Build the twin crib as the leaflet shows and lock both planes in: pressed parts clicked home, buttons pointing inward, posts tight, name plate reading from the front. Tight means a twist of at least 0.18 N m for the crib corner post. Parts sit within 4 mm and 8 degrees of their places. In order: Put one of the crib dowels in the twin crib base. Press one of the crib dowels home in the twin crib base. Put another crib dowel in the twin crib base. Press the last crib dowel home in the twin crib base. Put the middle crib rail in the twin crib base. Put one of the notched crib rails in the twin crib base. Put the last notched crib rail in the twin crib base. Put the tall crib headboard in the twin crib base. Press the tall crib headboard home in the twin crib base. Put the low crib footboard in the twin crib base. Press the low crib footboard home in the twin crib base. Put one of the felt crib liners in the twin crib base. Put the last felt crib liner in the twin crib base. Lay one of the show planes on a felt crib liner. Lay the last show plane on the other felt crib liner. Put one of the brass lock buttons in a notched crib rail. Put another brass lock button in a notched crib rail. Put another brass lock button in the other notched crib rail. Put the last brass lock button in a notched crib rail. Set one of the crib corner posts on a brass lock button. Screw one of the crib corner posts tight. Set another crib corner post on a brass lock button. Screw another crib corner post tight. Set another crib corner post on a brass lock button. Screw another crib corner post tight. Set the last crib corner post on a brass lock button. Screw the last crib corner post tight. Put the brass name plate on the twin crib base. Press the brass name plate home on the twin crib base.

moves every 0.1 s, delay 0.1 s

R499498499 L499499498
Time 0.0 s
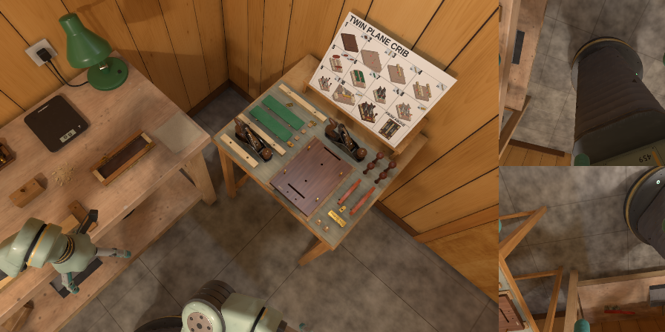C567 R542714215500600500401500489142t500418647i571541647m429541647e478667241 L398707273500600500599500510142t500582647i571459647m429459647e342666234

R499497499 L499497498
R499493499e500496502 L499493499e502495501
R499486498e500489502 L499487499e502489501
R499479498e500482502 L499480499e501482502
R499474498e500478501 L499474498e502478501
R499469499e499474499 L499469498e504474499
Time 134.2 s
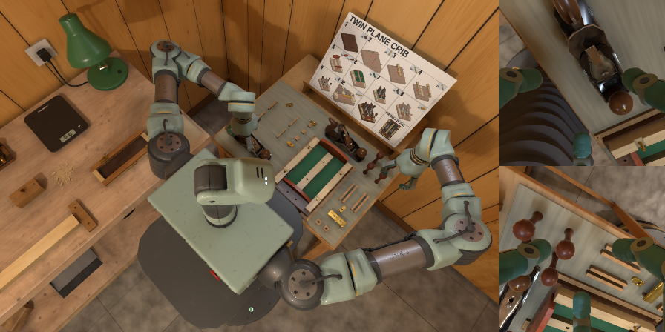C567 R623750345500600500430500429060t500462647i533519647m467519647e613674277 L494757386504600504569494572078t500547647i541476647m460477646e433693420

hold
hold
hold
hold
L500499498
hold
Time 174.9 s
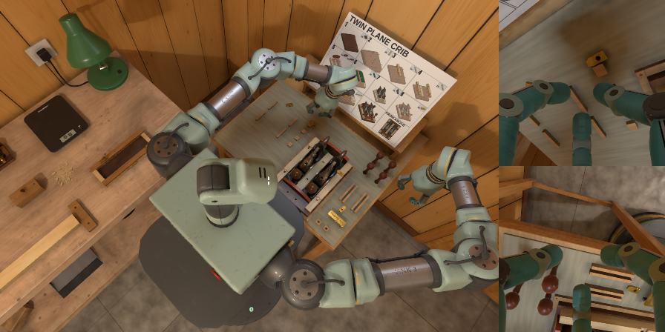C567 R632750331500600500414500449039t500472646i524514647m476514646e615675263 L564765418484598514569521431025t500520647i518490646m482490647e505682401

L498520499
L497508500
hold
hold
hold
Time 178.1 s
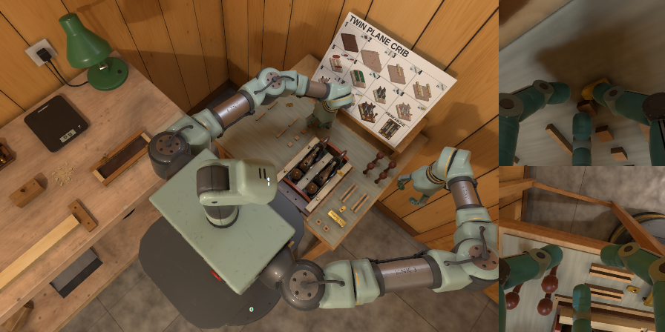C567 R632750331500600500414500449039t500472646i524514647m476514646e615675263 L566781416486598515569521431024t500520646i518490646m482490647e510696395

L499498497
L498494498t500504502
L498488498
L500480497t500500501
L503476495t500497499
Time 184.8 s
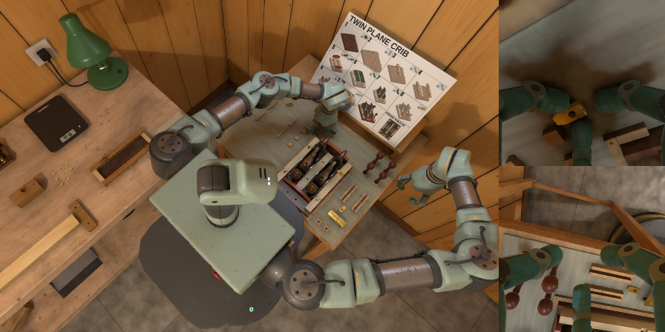C567 R632750331500600500414500449039t500472646i524514647m476514646e615675263 L571787411500600500576500435025t500521633i518490632m483490633e506703397

hold
hold
Lt500498500i499501500m502501500
Lt500494500i496502500m504502500
Lm505502500
Lt500495500i496502500m505502500
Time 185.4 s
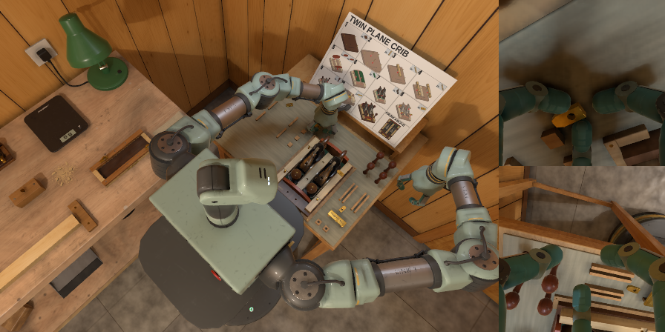C567 R632750331500600500414500449039t500472646i524514647m476514646e615675263 L571787411500600500576500435022t500519633i517490632m484491633e506703397

Lt500496500i496502500m505503500
Lt500496500i498501500m500501500
Lt500496500i500500499m500500499
Lt500495500i500499499
Lt500495500
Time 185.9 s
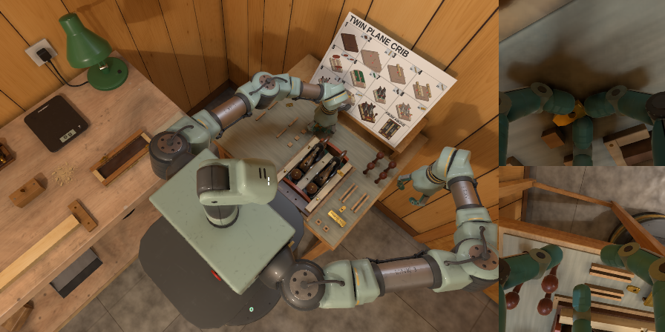C567 R632750331500600500414500449039t500472646i524514647m476514646e615675263 L571787411500600500576500435012t500511633i514492633m486493633e506703397

Lt500495500
Lt500500499i498501499m502501499
Lt500499498i496503498m505502498
Li495503497m505503497
L497490499t500498498m506503497
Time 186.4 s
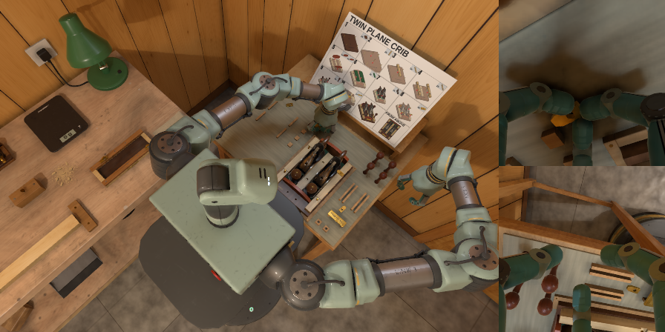C567 R632750331500600500414500449039t500472646i524514647m476514646e615675263 L571787411500600500576500435009t500507632i514492632m487493633e506703397

L497477499i494502497m505502497
L498459497
L497445492t500499500
L496437482m506501497
L494436472
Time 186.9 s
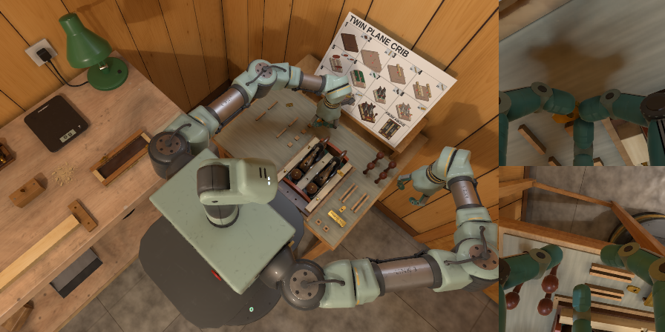C567 R632750331500600500414500449039t500472646i524514647m476514646e615675263 L571772409500600500576500435008t500506631i514493633m487494633e503694401

L493443459500501501500
L492451449501501502500
L491464439501502502500
L491476433
L490487430500502502500e516495487
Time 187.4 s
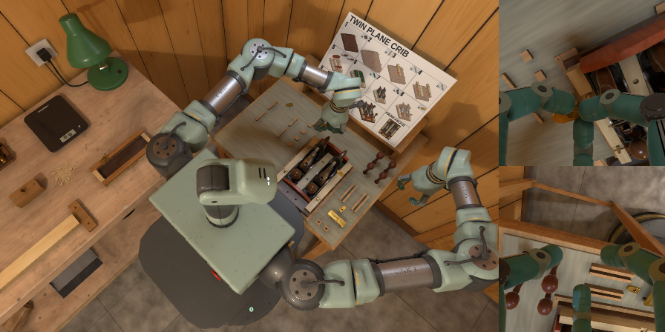C567 R632750331500600500414500449039t500472646i524514647m476514646e615675263 L568749388499600502575502433008t500506631i514493633m487494632e501676404

L490493429e521500483
L489499428501502502500m506500497e526505478
L490502428
L490508429501502502500
L490513431
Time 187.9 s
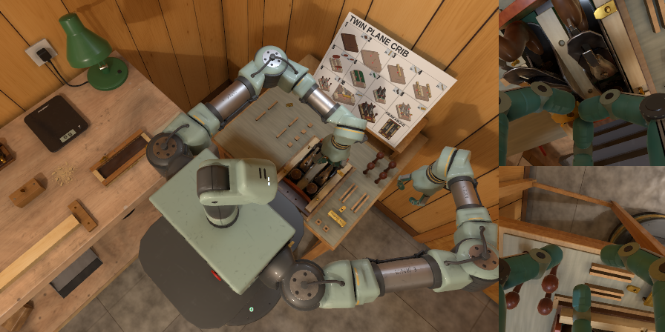C567 R632750331500600500414500449039t500472646i524514647m476514646e615674263 L564748355497600504573505432008t500506631i514493633m487494632e510675396

L491524437501502501500
L492535446
L494540463500501501500
L496537480
L497525494i493501496
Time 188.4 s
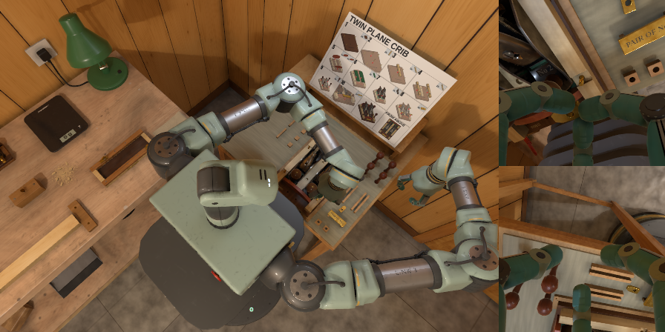C567 R632750331500600500414500449039t500472646i524514647m476514646e615675264 L561762330495600505571507430008t500506631i515493633m487494633e522685382

hold
hold
L499499500
hold
hold
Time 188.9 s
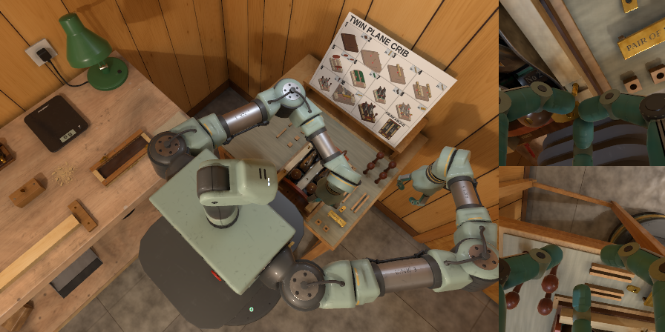C567 R632750331500600500414500449039t500472646i524514647m476514646e615675264 L561767329495600505571507430008t500506631i515493633m487494633e523690380

L499503500502499501500t500500501
L499508500504498504500
L499513499505498505500
L499514499504499505500
L499511499503499503500
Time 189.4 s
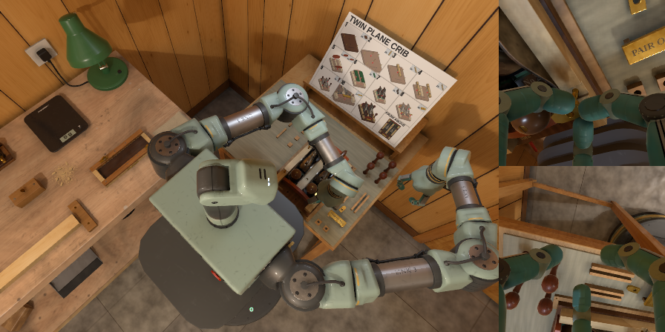C567 R632750331500600500414500449039t500472646i524514647m476514646e615675264 L561771329490599509572513432008t500506632i515493633m487494633e525691377

L499506500
L498502500
L498501501
hold
hold
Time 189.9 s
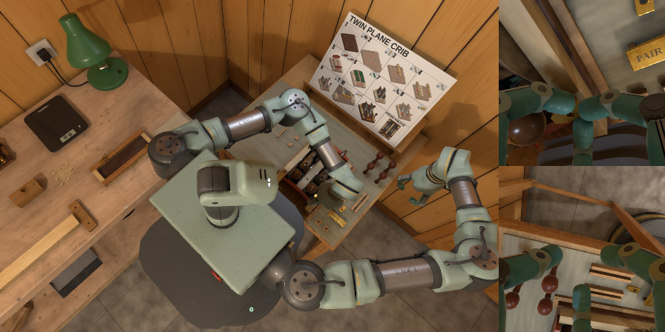C567 R632750331500600500414500449039t500472646i524514647m476514646e615675264 L561773329488599511572516433008t500506632i514493633m487494633e526692375

hold
hold
hold
hold
hold
L499500500
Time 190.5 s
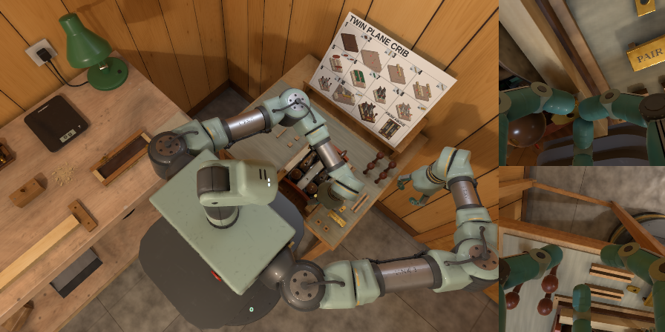C567 R632750331500600500414500449039t500472646i524514647m476514646e615675264 L561774329488599511572516433008t500506632i514493633m487494633e526693375

L499502500
L499504500m507500497
L499504500
L499504500t500499498i495502497m505502497
L499504500
